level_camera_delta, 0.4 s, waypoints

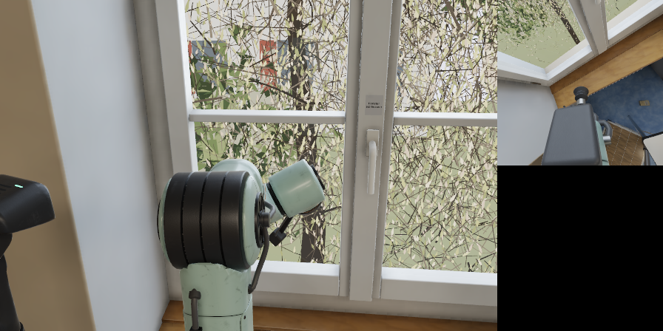R 108 551 987, 20 62 76, 89 21 -41, 40. Camera 1858, -2 42 91, 100 4 0

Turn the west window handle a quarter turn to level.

R593538597542485473500
